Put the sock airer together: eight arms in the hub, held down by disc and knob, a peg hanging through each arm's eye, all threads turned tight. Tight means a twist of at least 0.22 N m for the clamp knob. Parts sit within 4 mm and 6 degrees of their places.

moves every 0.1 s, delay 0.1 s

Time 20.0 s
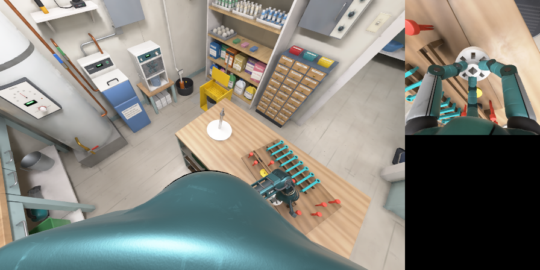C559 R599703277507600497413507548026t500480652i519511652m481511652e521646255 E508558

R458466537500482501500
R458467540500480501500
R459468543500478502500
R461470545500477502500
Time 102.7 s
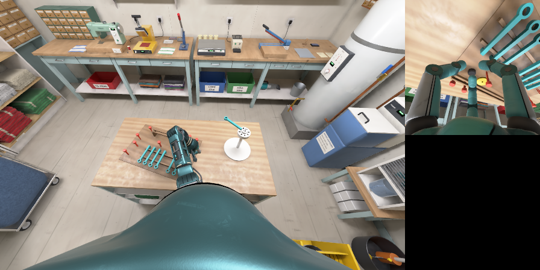C556 R478698349497599516402493520029t500477652i520511652m480512652e486638284 E503555

R472525473495510502500
R482519485487505499500
R491513495486502497500
R496509499489500497500
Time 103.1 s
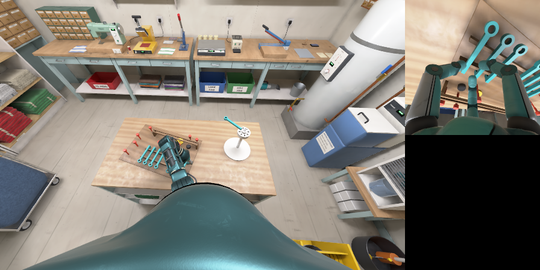C556 R467708339499600506406497533029t500477652i520511652m480512652e480637283 E503555

R499506500493500499500
R500504499
R500502499500500500500
hold
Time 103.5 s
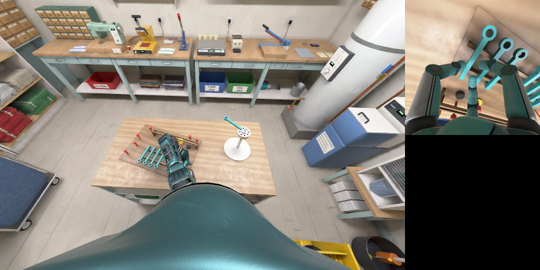C556 R467710338500600500406500534029t500477652i520511652m480512652e478634287 E503555

hold
hold
hold
hold
